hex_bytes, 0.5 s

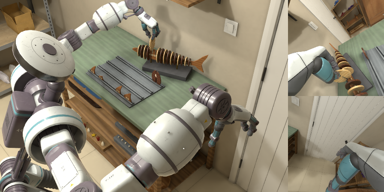R 270 845 762, 0 100 0, 91 0 41, 119, tips 21 -14 152, 30 130 154, 6 130 155. L 19 1105 1869, 13 98 14, -88 5 47, 1, tips 22 -46 153, 29 -67 154, 6 -67 154. Base. Camera 1360, -2 65 76, 100 3 0

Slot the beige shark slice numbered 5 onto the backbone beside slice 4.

80080080080080080000080080080080080080080080080084C814994800800800FFF800800800800800800800800800800800800
